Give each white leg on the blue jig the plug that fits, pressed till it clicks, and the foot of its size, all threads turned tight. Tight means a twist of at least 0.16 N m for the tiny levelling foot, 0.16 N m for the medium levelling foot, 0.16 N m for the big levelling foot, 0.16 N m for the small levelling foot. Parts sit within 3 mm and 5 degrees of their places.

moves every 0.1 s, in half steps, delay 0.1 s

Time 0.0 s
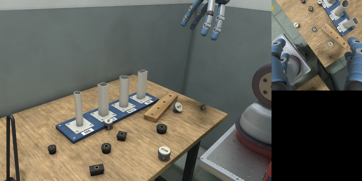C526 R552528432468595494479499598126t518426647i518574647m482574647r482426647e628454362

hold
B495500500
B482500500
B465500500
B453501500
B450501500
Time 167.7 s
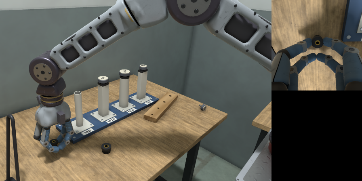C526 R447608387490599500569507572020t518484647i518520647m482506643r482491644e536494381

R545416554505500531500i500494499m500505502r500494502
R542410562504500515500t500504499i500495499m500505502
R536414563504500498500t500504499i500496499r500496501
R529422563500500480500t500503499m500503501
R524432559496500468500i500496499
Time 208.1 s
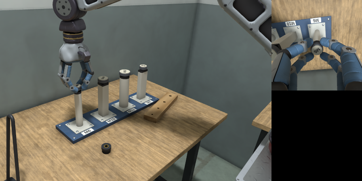C526 R455577420500600500441500419013t518486647i518515647m482515647r482485646e542489397

R500500500499374502500
R500500500500374500500
R500500500500374500500
R500500500500396500500t500504500i500496500m500496500r500503500
R500500500500434500500t500505500i500495500m500495500r500505500
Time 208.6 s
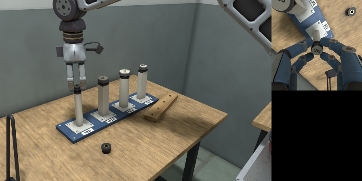C526 R455578420500600500537500407013t518486647i518515647m482515647r482485646e542489397

R500500500500470500500t500506500i500495500m500494500
R500500500500490500500t500506500i500495500m500494500r500505500
Rt500506500i500499500m500500499r500505500
Rt500502499i500498499m500497499r500501500
Rt500506497i500491496m500490495r500508496
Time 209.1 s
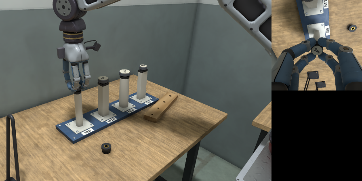C526 R455577420500600500563500423002t518493648i518510647m482511647r482490647e542489397

R500500500500526500500t500510494i500483492m500482492r500515492
R500500500500572500500t500513493i500480490m500478489r500519490
R500500500500608500500i500481491m500480490r500518491
R500498500500622500500i500482491
R500498500500624500500
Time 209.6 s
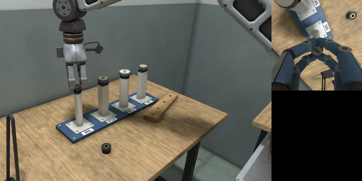C526 R455578420500600500515500401000t519495646i518506646m482506645r482494645e542489397

R500498500503624500500t499512494
R499498502503624500500
R499498502501624498500
R499498502500624500500
R500498500502624501500
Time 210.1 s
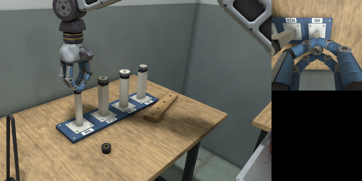C526 R455578420501600500418500442000t519495646i518506646m482506645r482494645e542490397

R500498500502626501500
R499498502503626500500
R499498502501624498500
R500498500502624501500
R502498501502624501500
